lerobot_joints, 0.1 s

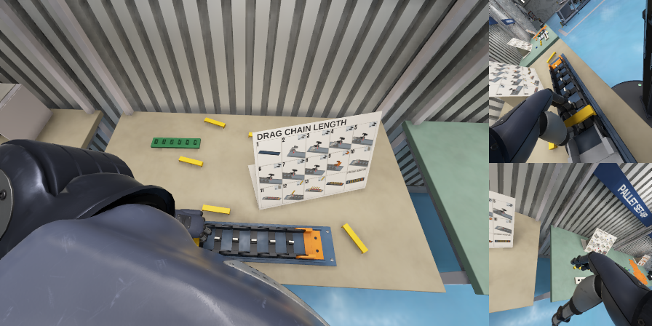R joints 79 98 -69 120 -98 64 -155, 440 -441 422, 0 0 -100, 100 0 0, 96, tips 15 -12 123, 21 106 124, 4 106 125, -13 107 122, -28 104 102. L joints -61 30 9 128 62 -46 -69, 141 238 69, 0 0 -100, -50 86 0, 15, tips 15 -32 124, 24 -62 125, 6 -62 125, -10 -42 56, -22 -42 51. Torso joints 917. Base. Camera 106 36 752, 43 28 -86, 55 -84 0
{"right_j1.pos": 79.3, "right_j2.pos": 97.8, "right_j3.pos": -68.7, "right_j4.pos": 119.6, "right_j5.pos": -98.3, "right_j6.pos": 64.5, "right_j7.pos": -155.1, "right_grip.pos": 100, "right_thumb_x.pos": 15.0, "right_thumb_y.pos": -12.1, "right_thumb_z.pos": 123.1, "right_index_x.pos": 21.1, "right_index_y.pos": 105.7, "right_index_z.pos": 124.2, "right_middle_x.pos": 4.0, "right_middle_y.pos": 106.3, "right_middle_z.pos": 125.3, "right_ring_x.pos": -12.5, "right_ring_y.pos": 106.7, "right_ring_z.pos": 121.6, "right_little_x.pos": -28.2, "right_little_y.pos": 104.4, "right_little_z.pos": 102.2, "left_j1.pos": -61.3, "left_j2.pos": 29.7, "left_j3.pos": 8.6, "left_j4.pos": 128.2, "left_j5.pos": 61.5, "left_j6.pos": -46.1, "left_j7.pos": -68.8, "left_grip.pos": 16, "left_thumb_x.pos": 15.2, "left_thumb_y.pos": -32.2, "left_thumb_z.pos": 123.9, "left_index_x.pos": 23.9, "left_index_y.pos": -62.2, "left_index_z.pos": 125.5, "left_middle_x.pos": 6.3, "left_middle_y.pos": -62.2, "left_middle_z.pos": 125.3, "left_ring_x.pos": -10.4, "left_ring_y.pos": -42.0, "left_ring_z.pos": 56.0, "left_little_x.pos": -22.0, "left_little_y.pos": -41.8, "left_little_z.pos": 50.7, "t1.pos": 916.7, "forward.pos": 0.0, "left.pos": 0.0, "turn_left.pos": 0.0}

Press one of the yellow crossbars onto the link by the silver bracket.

{"right_j1.pos": 79.3, "right_j2.pos": 97.9, "right_j3.pos": -68.7, "right_j4.pos": 119.6, "right_j5.pos": -98.2, "right_j6.pos": 64.4, "right_j7.pos": -155.2, "right_grip.pos": 100, "right_thumb_x.pos": 14.9, "right_thumb_y.pos": -12.0, "right_thumb_z.pos": 123.1, "right_index_x.pos": 21.1, "right_index_y.pos": 105.6, "right_index_z.pos": 124.2, "right_middle_x.pos": 3.9, "right_middle_y.pos": 106.3, "right_middle_z.pos": 125.3, "right_ring_x.pos": -12.6, "right_ring_y.pos": 106.7, "right_ring_z.pos": 121.6, "right_little_x.pos": -28.2, "right_little_y.pos": 104.3, "right_little_z.pos": 102.2, "left_j1.pos": -60.0, "left_j2.pos": 30.2, "left_j3.pos": 7.7, "left_j4.pos": 126.4, "left_j5.pos": 62.9, "left_j6.pos": -45.7, "left_j7.pos": -70.0, "left_grip.pos": 0, "left_thumb_x.pos": 17.0, "left_thumb_y.pos": -48.5, "left_thumb_z.pos": 118.8, "left_index_x.pos": 22.7, "left_index_y.pos": -54.3, "left_index_z.pos": 123.0, "left_middle_x.pos": 6.0, "left_middle_y.pos": -54.3, "left_middle_z.pos": 122.0, "left_ring_x.pos": -10.6, "left_ring_y.pos": -42.2, "left_ring_z.pos": 55.9, "left_little_x.pos": -21.6, "left_little_y.pos": -41.9, "left_little_z.pos": 50.6, "t1.pos": 916.8, "forward.pos": 0.0, "left.pos": 0.1, "turn_left.pos": 0.0}
